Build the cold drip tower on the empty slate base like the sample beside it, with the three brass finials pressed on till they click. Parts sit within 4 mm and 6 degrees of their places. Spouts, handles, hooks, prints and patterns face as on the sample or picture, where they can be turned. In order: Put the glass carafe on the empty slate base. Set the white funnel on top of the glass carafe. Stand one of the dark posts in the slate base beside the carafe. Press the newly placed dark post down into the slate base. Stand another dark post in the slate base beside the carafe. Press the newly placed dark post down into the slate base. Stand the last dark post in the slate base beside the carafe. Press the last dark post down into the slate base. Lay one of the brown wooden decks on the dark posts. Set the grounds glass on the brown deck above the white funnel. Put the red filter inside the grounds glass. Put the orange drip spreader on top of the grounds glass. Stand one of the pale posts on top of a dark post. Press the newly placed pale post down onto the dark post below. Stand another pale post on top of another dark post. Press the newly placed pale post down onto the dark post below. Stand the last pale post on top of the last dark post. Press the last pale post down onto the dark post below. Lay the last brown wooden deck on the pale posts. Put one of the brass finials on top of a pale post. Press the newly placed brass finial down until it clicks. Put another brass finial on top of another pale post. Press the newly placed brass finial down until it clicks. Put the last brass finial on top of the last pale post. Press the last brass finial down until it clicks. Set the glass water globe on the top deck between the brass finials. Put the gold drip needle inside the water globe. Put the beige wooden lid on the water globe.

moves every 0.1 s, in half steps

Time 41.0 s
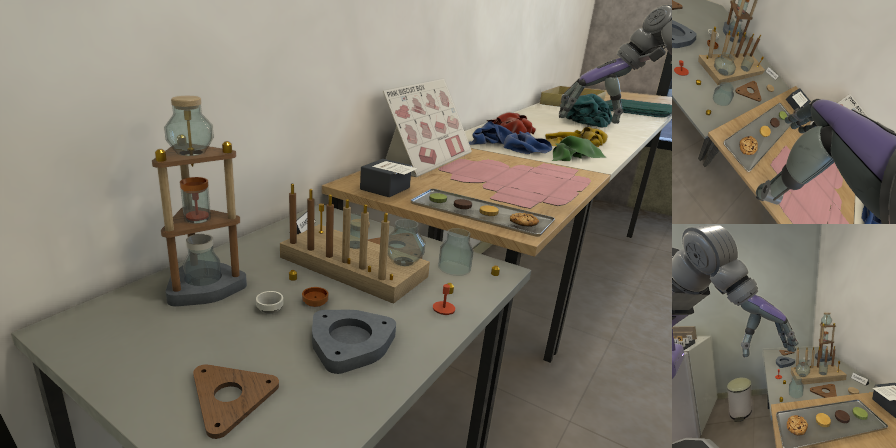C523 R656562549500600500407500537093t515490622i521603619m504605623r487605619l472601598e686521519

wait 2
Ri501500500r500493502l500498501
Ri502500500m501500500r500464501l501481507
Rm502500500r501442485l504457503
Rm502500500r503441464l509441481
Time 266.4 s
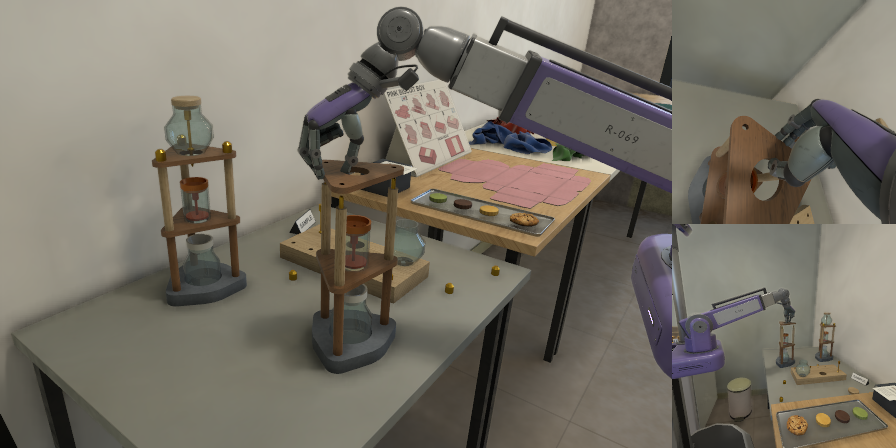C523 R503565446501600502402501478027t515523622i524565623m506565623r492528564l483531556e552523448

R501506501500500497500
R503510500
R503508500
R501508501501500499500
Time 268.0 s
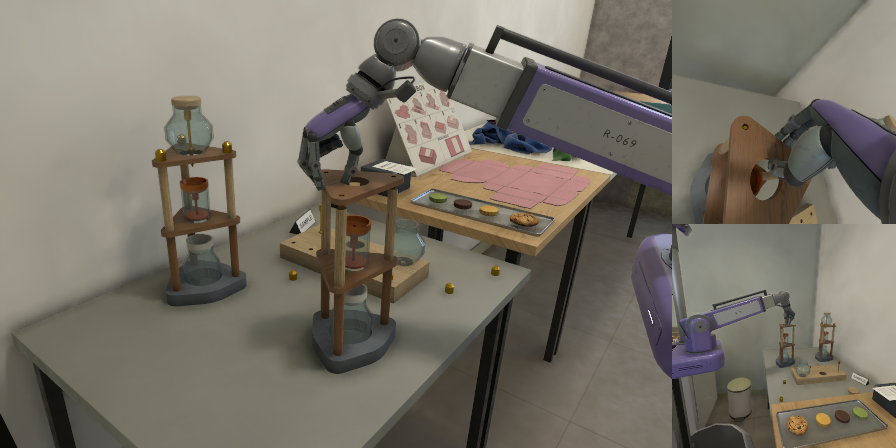C523 R503570446503600502402503478027t515523622i524565623m506565623r492528564l483531556e551526448

R503516503
R503514503t500512497i500496499m500495498r500500499
R501508501t500504499i500499500m500498500l500500501
Rt500499500i500501500m500501500r499500500l500500499
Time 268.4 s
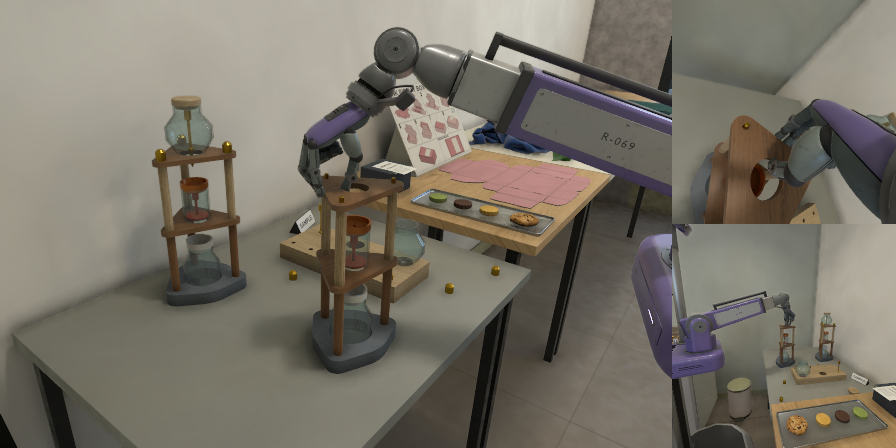C523 R503573446503600502402503479028t515522622i524566623m506565623r492528564l483531556e552529447

Rr499500500l501500500
Ri500501500m500501500r501500500l501500500
Rt500499500i500501500m500501500r501500500
Rt500497500i500503500m500503500
Rt500494500i500508500m500508500r499500503l500500505
Rt500492500i500511500m500512500
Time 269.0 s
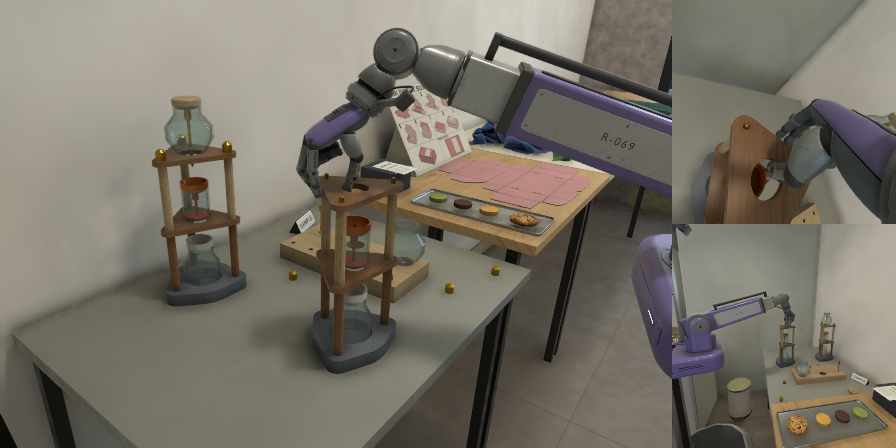C523 R503573446503600502402503479037t515518622i524570623m506570623r493528565l483530557e551529447

Rt500494500i500510500m500511500r499502508l499501509
Rt500498500r499501506l500501506
Rt500501500i500503500
Rr500501503l500501502
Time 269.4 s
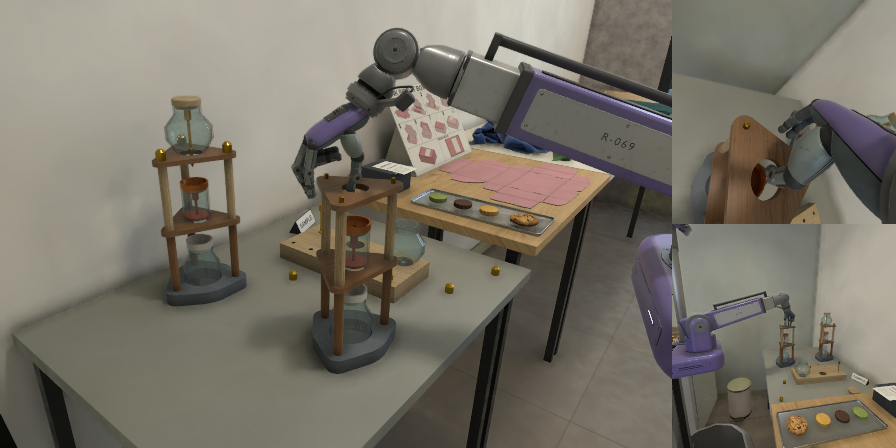C523 R503573446503600502402503479052t515514622i524580623m506581623r492530575l482532565e551529447

Rr500501503l500501502
Rr500501503l500501502
Rr500501503l500501505
hold
Rl500500502
R503492503l500500501
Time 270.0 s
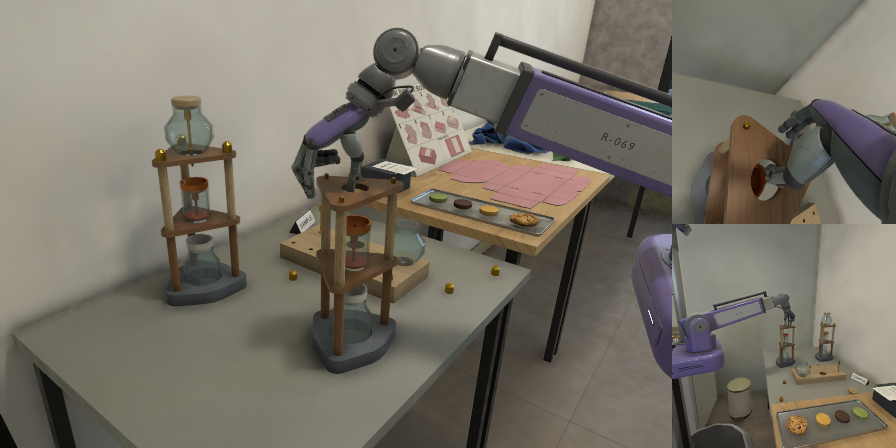C523 R503573446503600502402503479051t515514622i524580623m506581623r492531578l482532570e551529447

R503478503
R503464506t500503500i500496500m500496500
R505454513500502500500t500507500i500492500m500492500
R510452534499506499500t500510500i500494500
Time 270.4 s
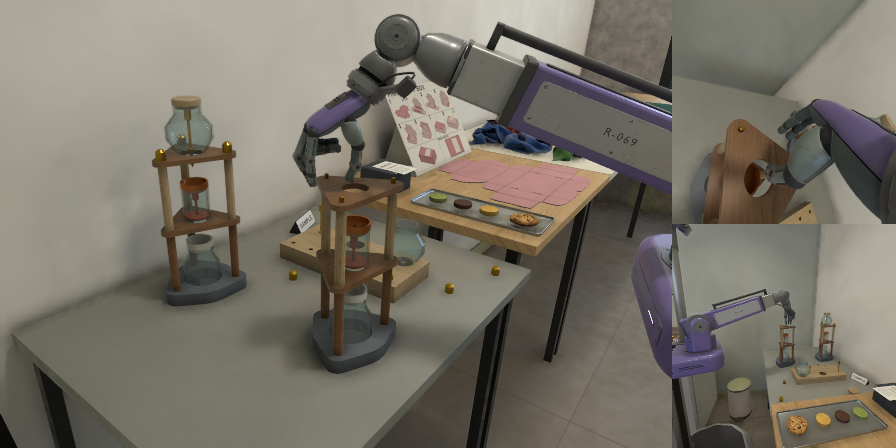C523 R504567447503600502402503479045t515517622i524576623m506577623r492531578l482532570e552524448

R518454560500508500500t500508500i500495500m500494500
R527466582500508500500t500505500i500496500m500496500
R535478595t500500499i500495500m500495499r500500499
R538496589499498501500t500500499i500499500m500498500
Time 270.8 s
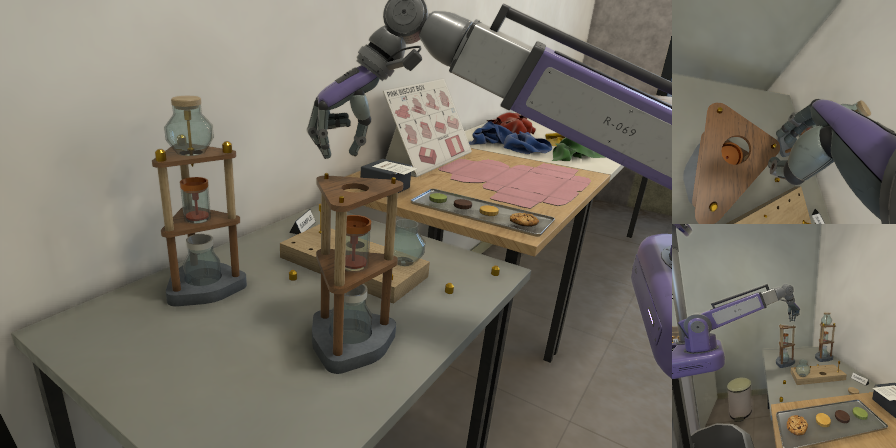C523 R508560461503600502401503484031t515525622i524570623m506570623r492531578l482532570e555518459

R535514571499492501500t500501500m500499500
R536534555500486500500t501507499i499498500m500498499r500499498l501500499
R540556548500480500500t500501500i500499500m500501500r499500500l500500501
R546576542500478500500m500501500
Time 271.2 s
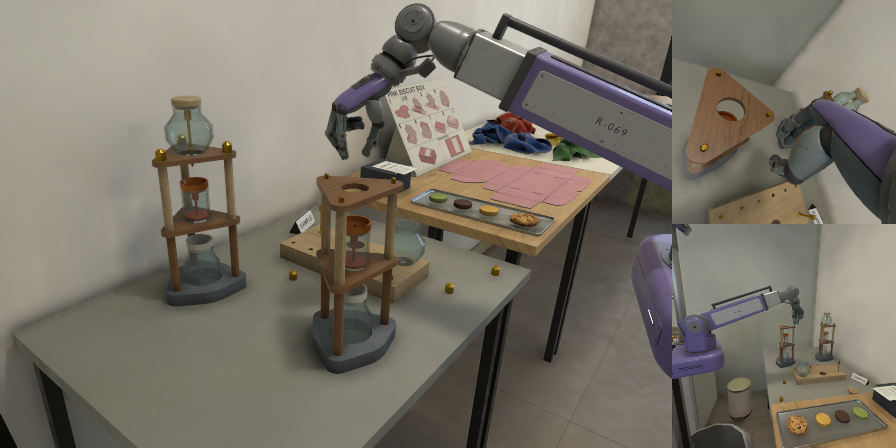C523 R516566473502600501403502475026t515528621i523569623m506568622r491531578l482532570e561524472

R549594532499478501500
R550604522499478501500
R550608511500478500500r501500499
R550606505500478500500
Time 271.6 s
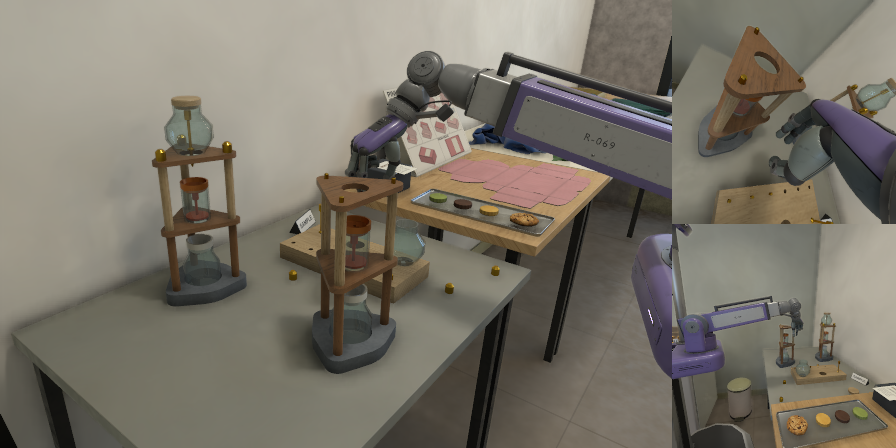C523 R525587478501600501408501460029t515526622i524569623m506569623r491531579l481532571e569541478

R553604505500478500500
R561600510500474500500
R570594518500468500500
R575586525500464500500
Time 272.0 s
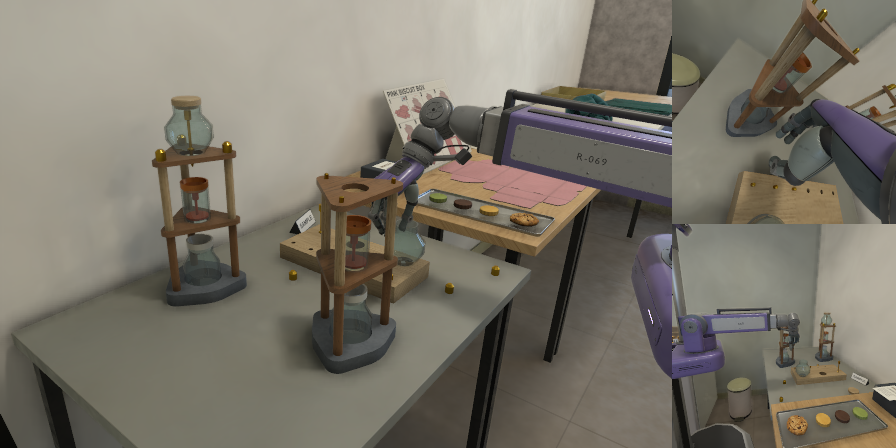C523 R537608480500600500417500444029t515526622i524569623m506569623r492532578l482532571e577558482

R575576528499462499500
R576570532499462499500
R579566538501460499500
R579562538501460499500
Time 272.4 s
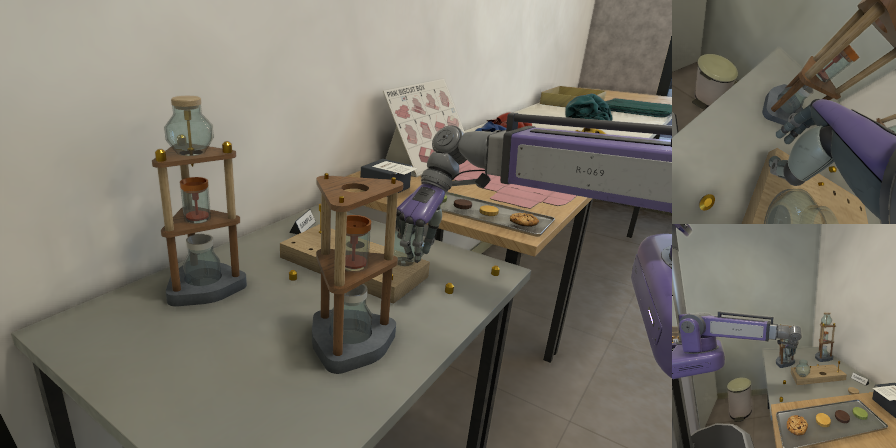C523 R553623486499600500435499424029t515526622i524569623m506569623r492532578l482532571e585570491

R577556538501460499500
R572550537500462497500
R568544535500466497500
R551538528500474497500
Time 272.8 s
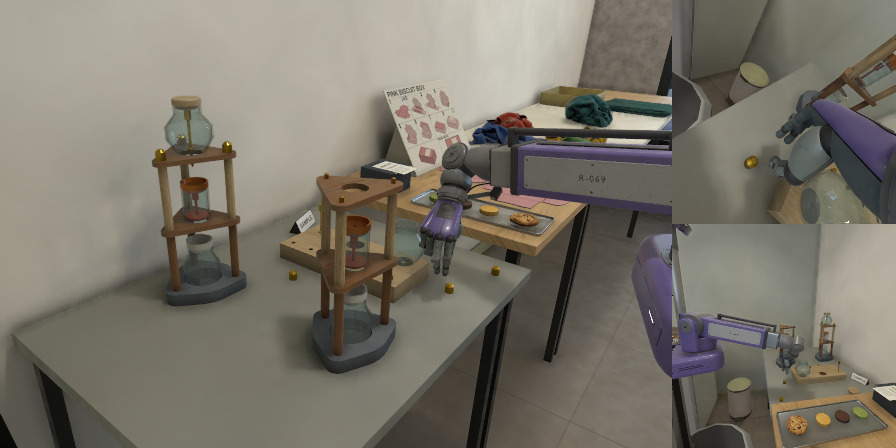C523 R567634493499600499457499410029t515526622i524569623m506569623r492532578l482532571e591579500

R529532516501486499500
R513522507501494499500
R503510503
hold
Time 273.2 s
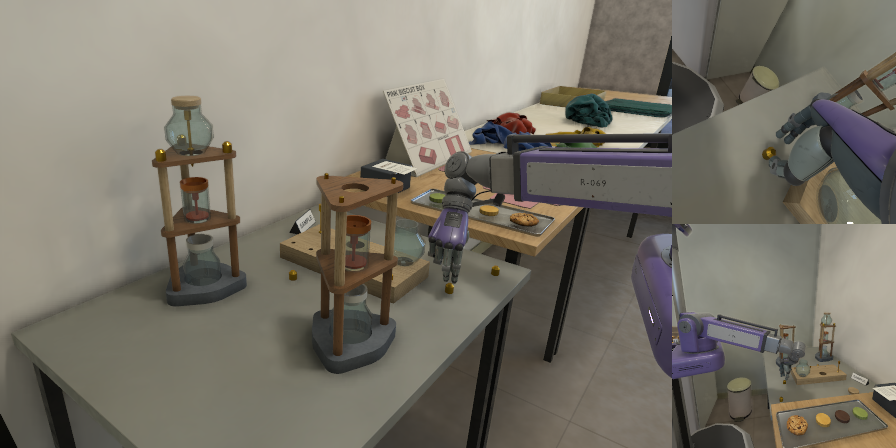C523 R571639495500600500463500407029t515526622i524569623m506569623r492532578l482532571e592583503

hold
hold
hold
R501506501
R501514501
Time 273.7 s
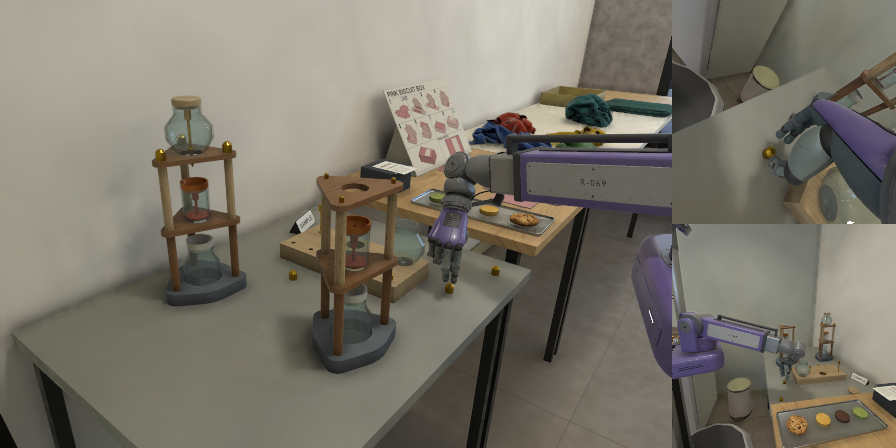C523 R571639495500600500463500407029t515526622i524569623m506569623r492532578l482532571e592584503

R500526500
R500530500
R500528500
R501520499
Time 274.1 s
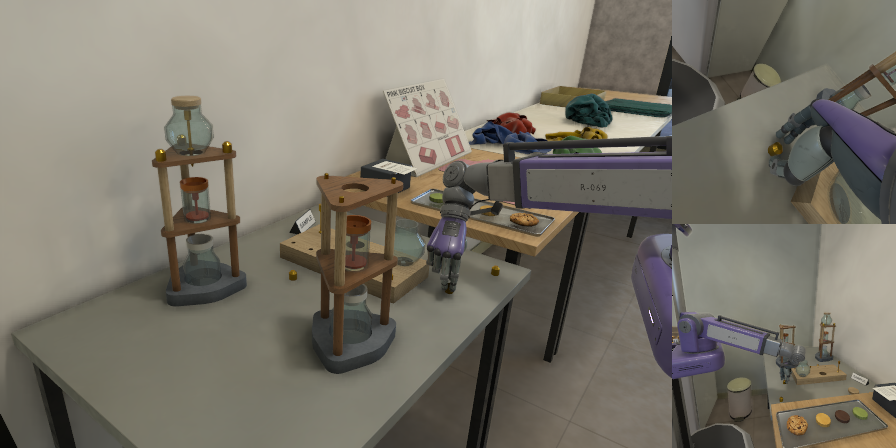C523 R571645496500600500463500407029t515526622i524569623m506569623r492532578l482532571e592588503

R501512499
hold
hold
Rt500501500i500499500m500499500
Rt500504500i500495500m500495500
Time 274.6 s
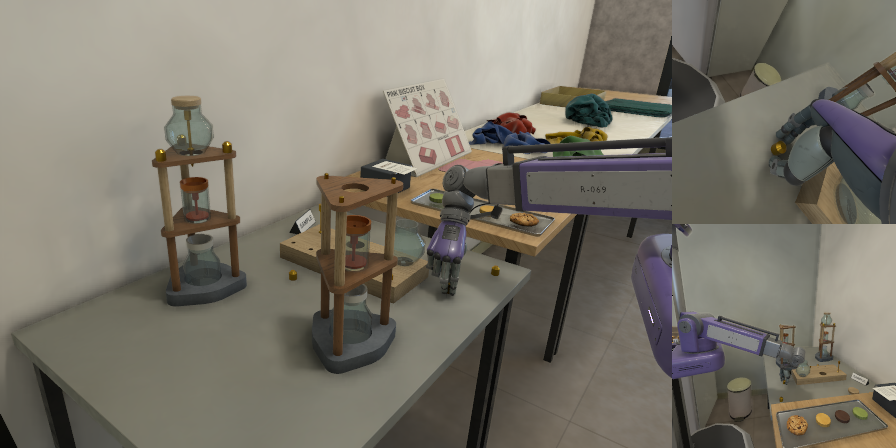C523 R571646495500600500463500407028t515526622i524569623m506569623r492532578l482532571e592589503

Rt500508500
Rt500504500i500495500m500496500
Rt500503500i500495499m500496500
Rt500503500m500496500
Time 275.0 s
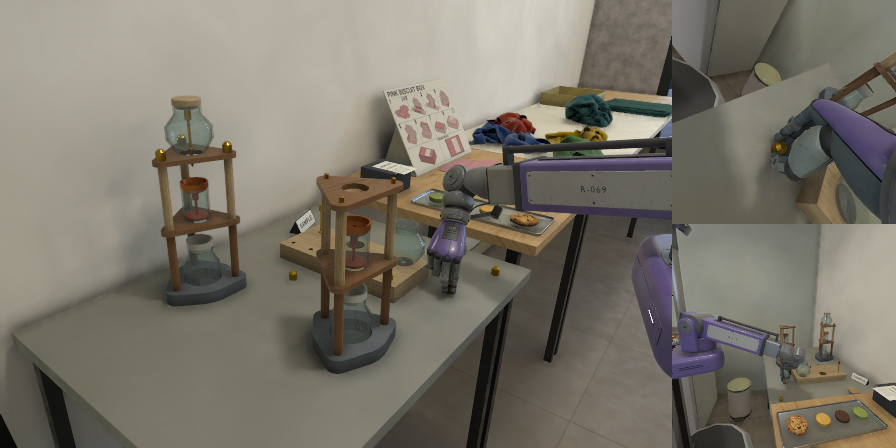C523 R571646495500600500463500407017t515532622i524562623m506564623r492532578l482532571e592589503

Rm500496500
Rt500501500i500502501m500500499
Rt500505498i499499500m500498499r500499497l501500498
Rt501510496i499497499m500496498r500499496l502499496
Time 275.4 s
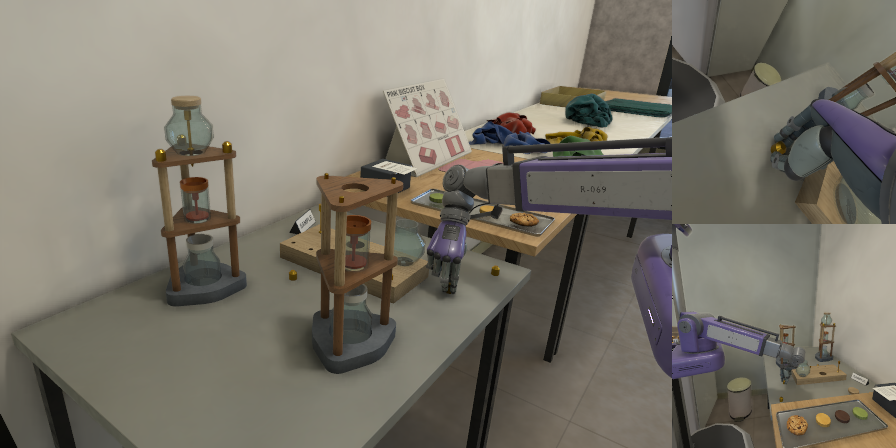C523 R571646495500600500463500407014t515533622i524562623m506562623r492531578l482532570e592589503

Rt500506498i499498500m500496499r500499496
Ri500497499m500495498r500499496l502499496
Ri499496499r500499496l502499496
Rt500506498r500499496l501499496
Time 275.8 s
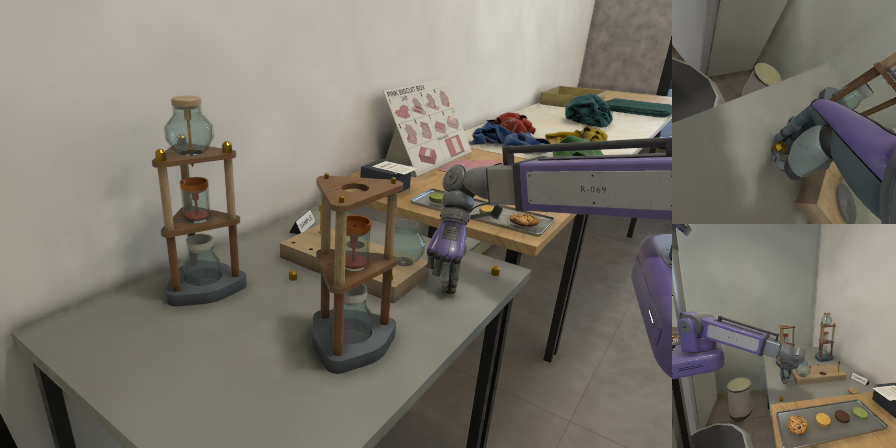C523 R571646495500600500463500407013t515534621i524561622m506562622r492530573l483530564e592589503

Rt500507498r500499496l501499496
Rr500499496
R500492500t500508498m500495499r500499496l501500498
R499482499r500499496l500501498
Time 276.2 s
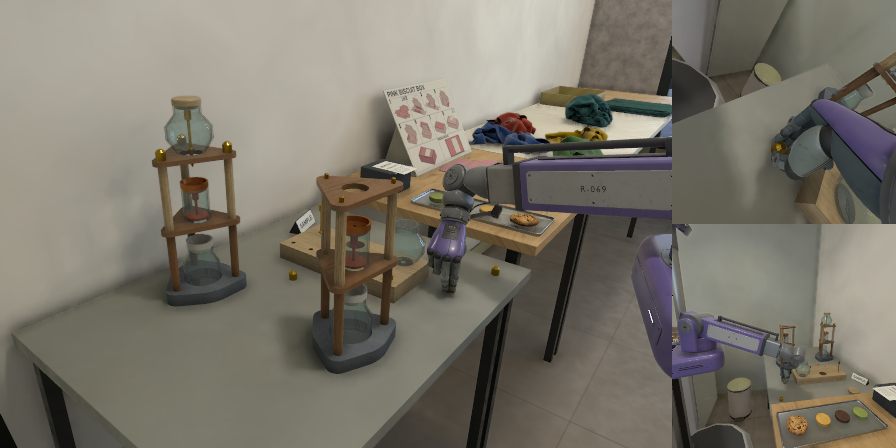C523 R571645495500600500463500407012t515534621i523561622m506562623r492529568l484530560e592589503

R487470493500506500500t501508497m500494498r500499496
R471460484500516500500r500500496l500501499
R452446475500526500500l500501499
R436434469500532500500t500509497i500496499
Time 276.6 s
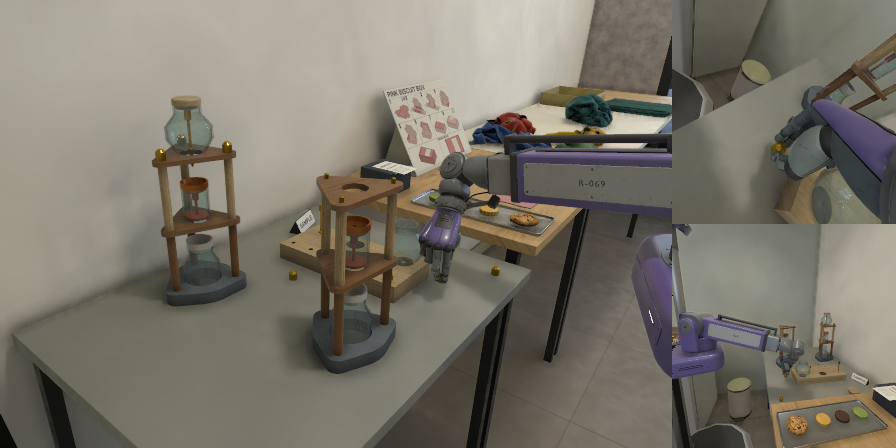C523 R564637492500600500452500413012t516534621i523561622m507561623r492528565l483531557e590583500

R429426465500536500500m499494497r499501498
R426420465500538500500r499501498l501500500
R424418465499540501500t500510497
R424416465500542503500m500494498r500500498
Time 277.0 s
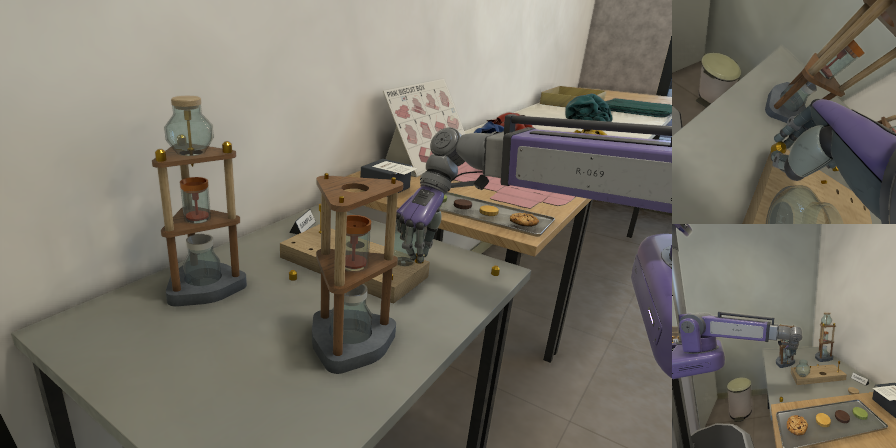C523 R549621485501600500431501428012t515534621i524561622m506561622r492529564l483531557e583570491

R424416468500540503500
R427412470499536501500
R428410477499534501500
R430406482499532501500
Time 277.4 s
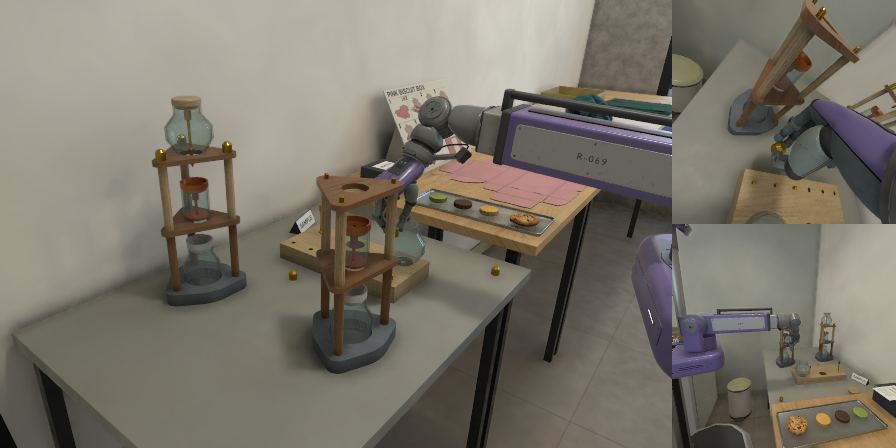C523 R534603480501600500415501448012t515534621i524561622m506561623r492529564l483531556e576556483

R433404490500528503500
R438398497500522503500
R442394501501516501500
R448394501500510500500
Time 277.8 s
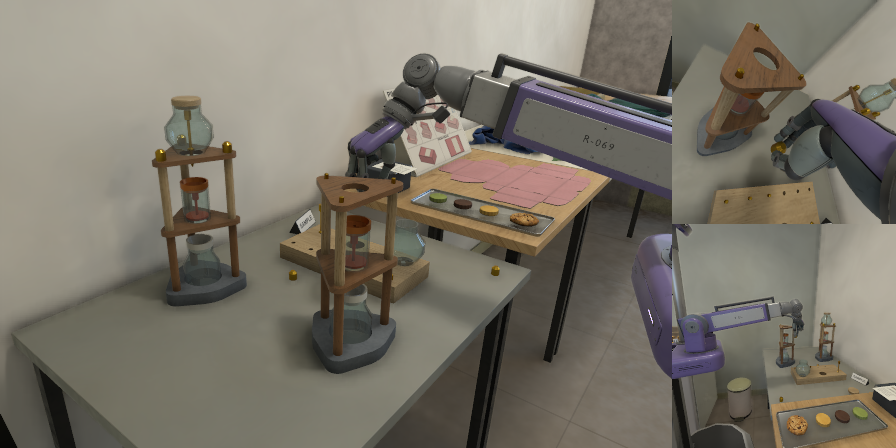C523 R522583479501600500408501460012t515534621i524561622m506561623r492529564l483531556e567540479

R449396488
R448398471499500501500
R448412450499496501500
R449430434499492501500
